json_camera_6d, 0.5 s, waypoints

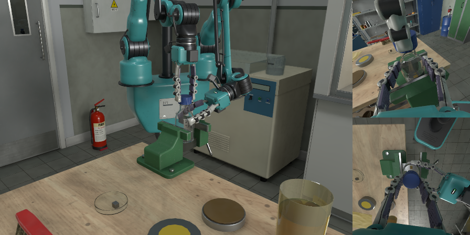R 30 -76 1045, -1 94 33, 84 -17 51, 43. L 36 -2 1074, -82 47 -33, -50 -30 82, 64. Camera 505, 1 -94 -34
{"right": {"position": [0.030, -0.076, 1.045], "rotation": [-0.535, -0.285, 0.795, 0.845, -0.172, 0.507], "gripper": 0.043}, "left": {"position": [0.036, -0.002, 1.074], "rotation": [-0.290, -0.829, -0.478, -0.497, -0.296, 0.815], "gripper": 0.064}}

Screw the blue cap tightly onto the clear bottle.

{"right": {"position": [0.030, -0.073, 1.044], "rotation": [-0.844, -0.184, 0.504, 0.537, -0.279, 0.796], "gripper": 0.033}, "left": {"position": [0.035, -0.002, 1.074], "rotation": [-0.293, -0.829, -0.477, -0.497, -0.294, 0.816], "gripper": 0.054}}
